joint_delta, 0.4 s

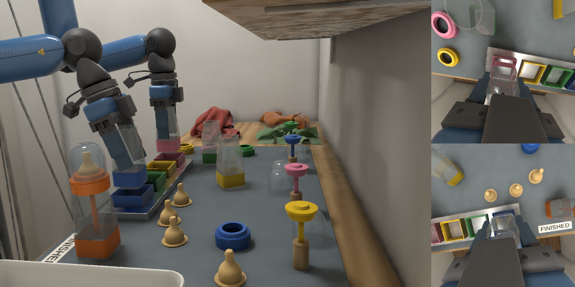R joints -19 -14 111 -7 -78 20, 412 -126 117, 34 0 -94, -1 -100 0, 57. L joints -15 -3 102 0 -100 15, 406 126 115, 0 0 -100, 0 -100 0, 56. Torso joints 822. Base. Camera 700 -764 306, -18 95 -24, 98 17 -5

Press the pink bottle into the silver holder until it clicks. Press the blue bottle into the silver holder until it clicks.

R500501463499536504490 L501500464500536499490 B500500500
